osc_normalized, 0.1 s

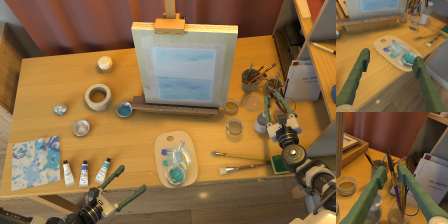R 733 -603 931, 98 3 -21, 13 -88 46, 22. L 493 -80 879, 66 -66 -37, -71 -71 0, 90. Camera 208 -269 1967, 44 4 -90, -6 -100 -7

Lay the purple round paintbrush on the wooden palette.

[-0.004, 0.001, -0.001, -0.011, 0.071, -0.065, 0.65, 0.000, 0.000, 0.000, 0.000, 0.000, 0.000, -0.46]
